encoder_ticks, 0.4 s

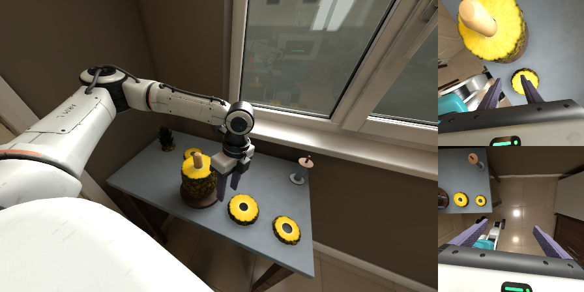R joints -21 140 47 88 -44 102 -147, 402 -282 413, 0 0 -100, 0 -100 0, 128. L joints 100 42 -103 113 99 -85 146, 384 168 106, -11 3 -99, 97 -22 -11, 54. Torso joints 396. Base. Head 33 40. Camera 142 46 525, 65 41 -64, 54 -84 0
1806,3638,2580,3053,1550,3210,380,128,3185,2523,873,3335,3180,1086,3714,54,396,0,0,2048,2418,2504

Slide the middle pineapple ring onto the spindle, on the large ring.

1806,3639,2580,3051,1551,3211,379,128,3135,2474,844,3320,3125,1140,3715,54,395,0,0,2048,2417,2504
